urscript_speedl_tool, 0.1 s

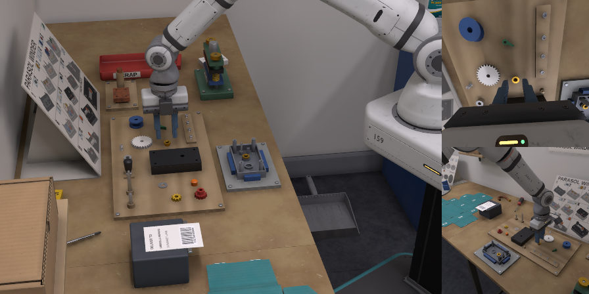R -134 982 1585, 1 100 0, 99 -1 14, 30. Base. Camera 1020, 0 54 84, 100 0 0

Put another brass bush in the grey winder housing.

speedl(in_tool([-0.004, 0.002, 0.051, 0.00, 0.00, 0.00]), a=5)
rq_move(186)
set_base([0.000, 0.000, 0.00])
